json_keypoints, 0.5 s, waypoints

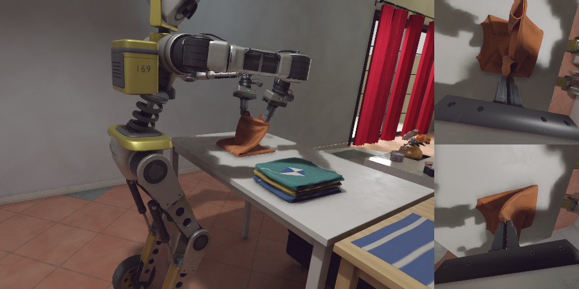R 485 -94 918, -17 27 -95, -98 -1 17, 4. L 493 73 918, -19 -24 -95, -98 9 17, 4. Base. Camera -388 -944 1130, 56 78 -28, 82 -57 6
{"right": {"points": [505.4, -125.8, 1032.3, 496.9, -93.8, 916.3, 473.2, -94.1, 920.5]}, "left": {"points": [515.9, 101.8, 1032.0, 481.4, 73.9, 919.8, 505.0, 71.9, 915.6]}, "base": [0.0, 0.0, 0.000]}

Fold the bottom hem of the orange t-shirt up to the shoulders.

{"right": {"points": [483.5, -124.6, 1081.7, 470.2, -92.6, 966.1, 445.0, -93.1, 971.7]}, "left": {"points": [485.5, 104.7, 1081.9, 452.7, 76.1, 969.3, 478.6, 74.1, 965.3]}, "base": [0.1, 0.0, 0.000]}
